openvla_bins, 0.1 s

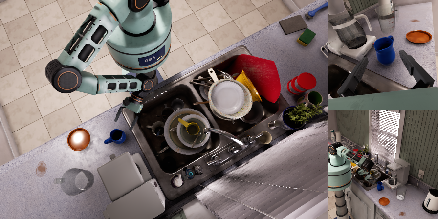R -204 71 1108, -46 88 15, -87 -48 14, 78. Camera 1192, -1 -26 -96

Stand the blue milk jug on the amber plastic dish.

122 138 130 128 128 128 249
